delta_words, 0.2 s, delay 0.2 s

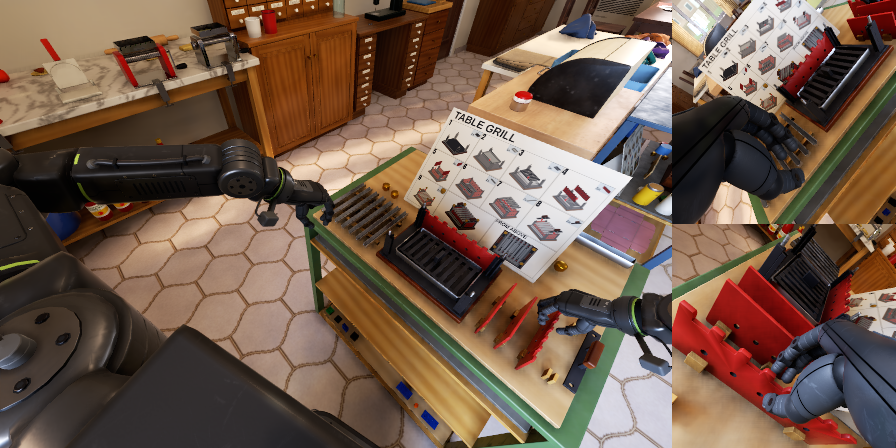R 451 563 214, 0 100 -1, -67 0 74, 18, tips 13 24 104, 20 55 105, 5 55 105, -8 34 56, -18 33 50. L -39 424 377, 9 99 4, -90 10 -43, 16, tips 13 -25 104, 20 -53 105, 5 -54 105, -8 -34 55, -18 -33 50. Base. Head 29 49. Camera 639, 0 75 66, 100 0 0

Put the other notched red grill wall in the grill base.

R down 9 tipaway 0 open 1t500499500m500499500r500500500l500500499 L right 0 open 1t500499501l500500500 B500500500
